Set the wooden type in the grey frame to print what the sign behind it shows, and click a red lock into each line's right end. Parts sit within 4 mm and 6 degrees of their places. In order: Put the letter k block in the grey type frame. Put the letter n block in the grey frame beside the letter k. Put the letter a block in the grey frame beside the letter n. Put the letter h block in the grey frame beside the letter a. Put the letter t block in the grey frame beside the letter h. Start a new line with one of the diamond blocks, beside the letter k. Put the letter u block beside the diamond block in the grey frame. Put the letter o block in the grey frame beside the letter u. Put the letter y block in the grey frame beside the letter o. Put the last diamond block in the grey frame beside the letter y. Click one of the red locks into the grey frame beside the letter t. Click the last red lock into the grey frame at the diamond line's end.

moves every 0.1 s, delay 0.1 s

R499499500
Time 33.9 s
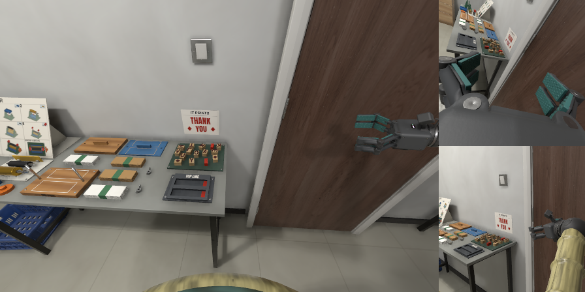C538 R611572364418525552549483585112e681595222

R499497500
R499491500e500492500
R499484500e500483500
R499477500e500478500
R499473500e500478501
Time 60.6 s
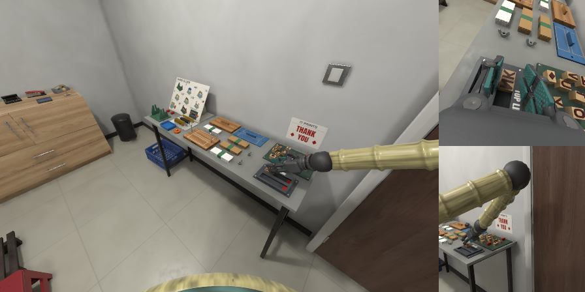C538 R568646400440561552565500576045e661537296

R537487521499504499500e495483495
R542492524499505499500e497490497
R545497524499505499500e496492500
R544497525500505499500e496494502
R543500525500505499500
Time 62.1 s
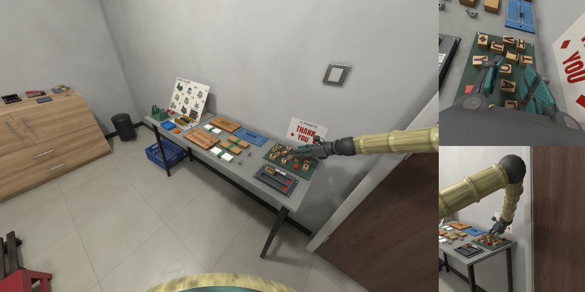C538 R611645424450564559576500565045e656531299

hold
hold
R502503500
R503507500500501500500
R502511500
R500512500
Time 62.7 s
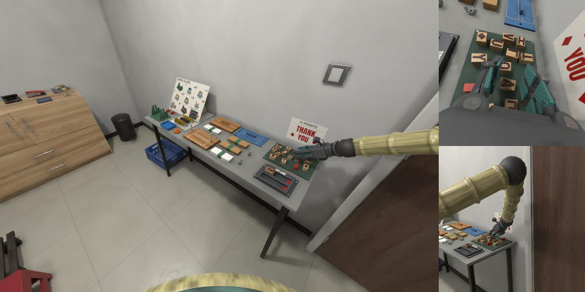C538 R612647424451564560577500564045e657532299

R499508500
R499503500
hold
hold
R499500499500500500478
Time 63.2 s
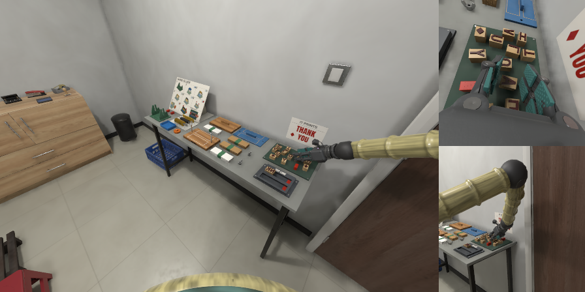C538 R612651424451563560577500564045e658536300

hold
hold
hold
hold
hold
R500488500
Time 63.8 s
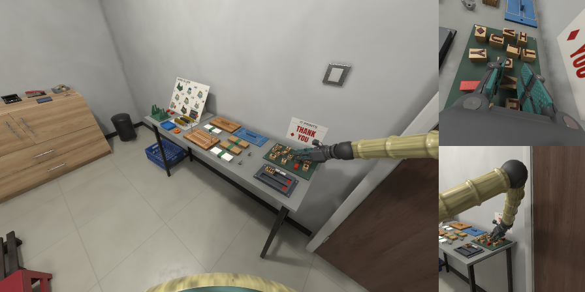C538 R612651424451563560577500564032e658536300

R498477498
R486474490500499499500
R474480482501497498500
R465488475502496498500
R462493472502495498500
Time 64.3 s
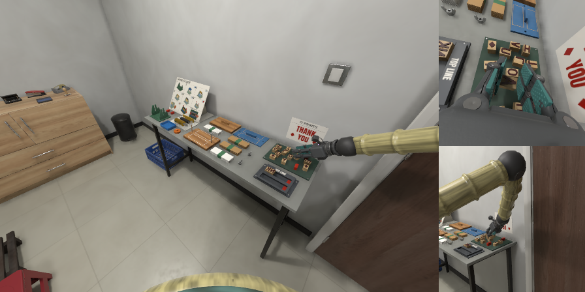C538 R605641419451564559575497566032e657528296

R460497470503494497500
R458498469503494497500
R458500469502495498500
R460502470502495498500
R465505475502495498500
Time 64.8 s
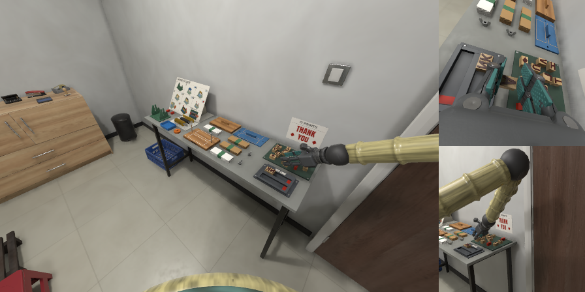C538 R583640402448563558569491572032e660527289

R472506480502496498500
R482507486
R489507492
R495506497
R498505499
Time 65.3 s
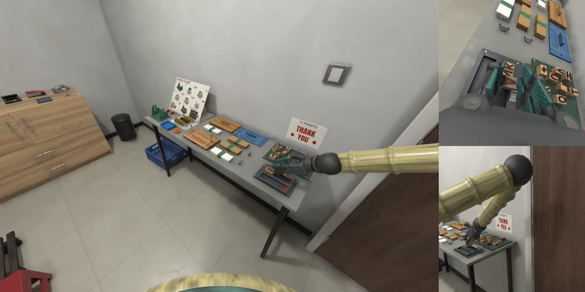C538 R572644394447563557565487575032e662532289

hold
hold
R500500500
hold
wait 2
R499504499
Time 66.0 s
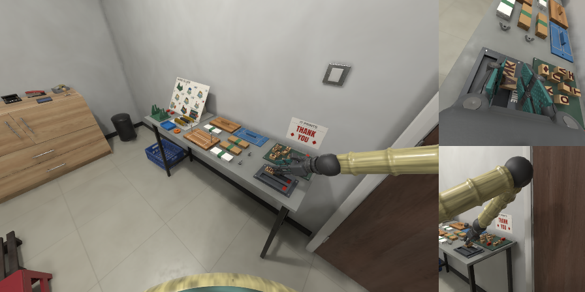C538 R572645394447563557565488575032e663534289

R499508499
R500509499
R500507499
R498504499500499500500
R497502498499499501500
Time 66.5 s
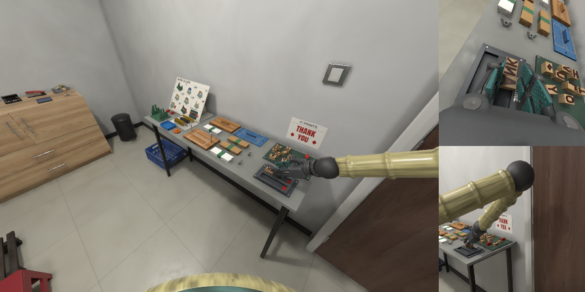C538 R572648394447563557565488575032e664537289

R498503501496500503500
R500504503493500506500
R499505504494500505500
R498503504496500503500
R498501502498501502500
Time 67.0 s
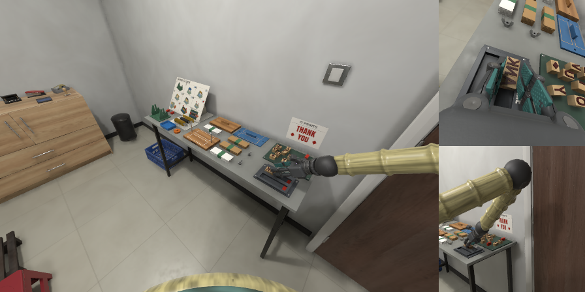C538 R572651395442564551565498576032e662536293

R499501501
hold
hold
hold
R499500500500499500510
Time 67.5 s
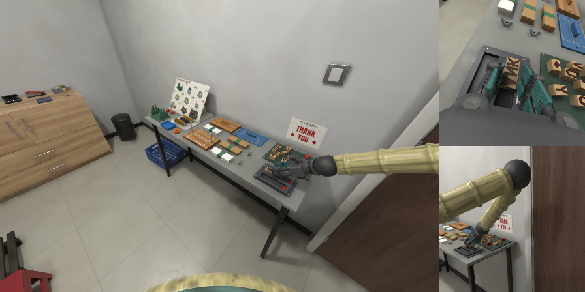C538 R572651395442564551566500575032e661536294

R499500500500499500508
hold
R499499500
hold
hold
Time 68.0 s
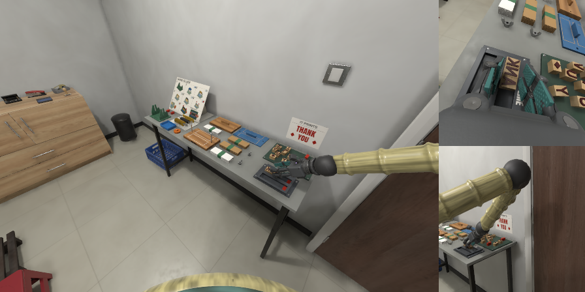C538 R572651395441564550565500576041e661536295

hold
R500491500
R500483501500501500505
R502481509500506500500
R505484518500512500500
R508490523500516500500
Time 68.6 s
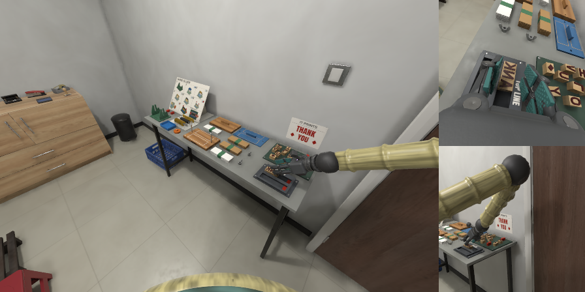C538 R572645397443563553568500573046e660531293

R508494523501518500500
R508496521501519500500e506516502
R508496520500520500500e503515505
R507496521501519500500e502516508
R507498521501519500500e500516511
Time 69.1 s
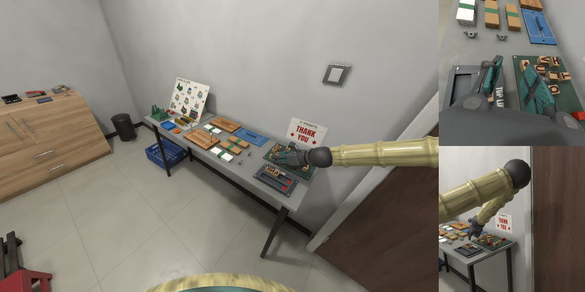C538 R577642409463563568588500547046e661536295

R507498520501519500500
R507499520500520500500
R506499520500520500500
R506499520501519500500
R507499520501519499500
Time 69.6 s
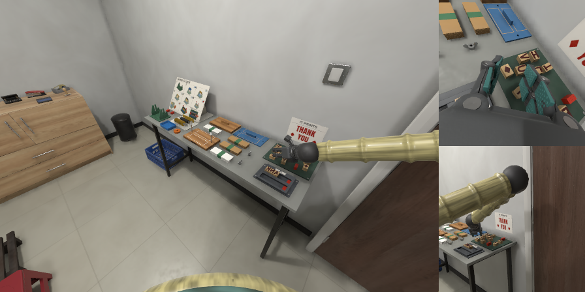C538 R581641420489563577599501513046e658541303

R507499520501519499500
R507500521500519500500
R507500521500519500500
R507499521501519500500
R507500520501520499500
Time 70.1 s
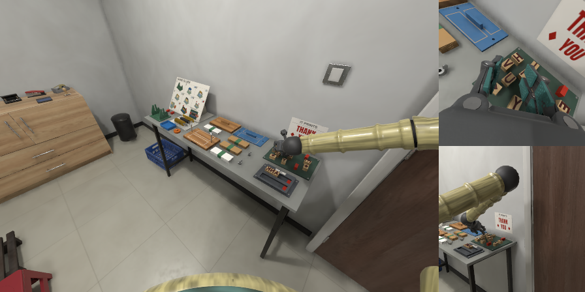C538 R585641432517563576598500478046e648540317

R506501521500520499500
R506501521500519500500
R507501522500519500500
R508501522500518499500
R507503521500516499500
